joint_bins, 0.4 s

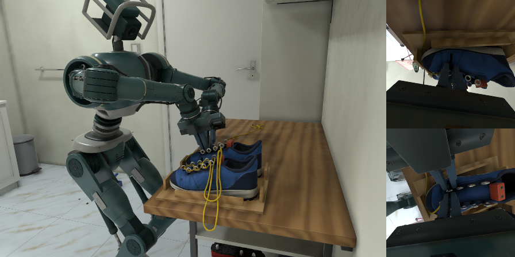R joints 96 43 -105 119 -103 61 -12, 432 -93 90, 25 25 -94, 97 1 26, 4. L joints 71 30 -85 109 67 -50 -15, 437 -57 83, 21 -63 -75, 96 1 26, 10. Torso joints 310. Base. Camera 802 -1015 435, -39 88 -27, 92 40 -3

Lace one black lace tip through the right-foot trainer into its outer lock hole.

128 128 128 128 128 128 128 0 128 128 128 128 128 128 128 1 128 128 128 128
